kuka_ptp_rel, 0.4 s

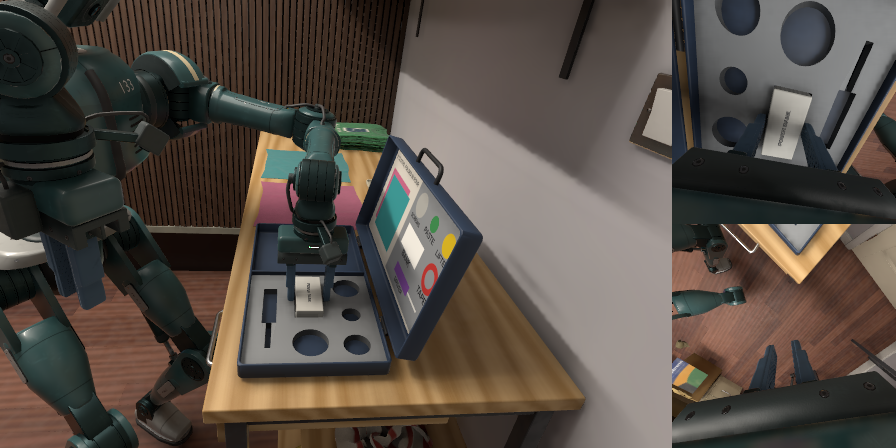R joints 110 51 -88 100 -74 105 -38, 442 -243 218, -1 -1 -100, 100 0 -1, 22. L joints 82 24 -85 85 -97 91 6, 502 82 32, 0 -1 -100, -82 -58 1, 50. Torso joints 296. Base. Camera 788 -405 474, -40 79 -47, 87 49 8

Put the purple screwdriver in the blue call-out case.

R: PTP_REL {A1 0.03, A2 -0.08, A3 0.01, A4 0.01, A5 0.02, A6 0.03, A7 0.09}
L: PTP_REL {A1 3.14, A2 4.33, A3 2.33, A4 5.69, A5 3.23, A6 3.92, A7 1.36}
